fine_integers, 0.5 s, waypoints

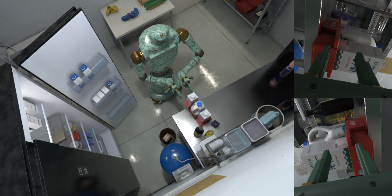R 516 -28 867, 100 8 1, 1 0 -100, 46. L 514 99 868, 100 -6 1, -1 1 100, 46. Base. Camera 1092 -397 2518, -41 4 -91, 44 88 -16
51618,-2783,86734,-12404,11369,-11533,4617,51377,9924,86835,12186,11653,11608,4568,0,0,0

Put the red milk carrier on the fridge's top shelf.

60182,-1867,85476,-12445,11301,-11474,4617,59937,9458,85323,12211,11784,11629,4568,2,0,-1
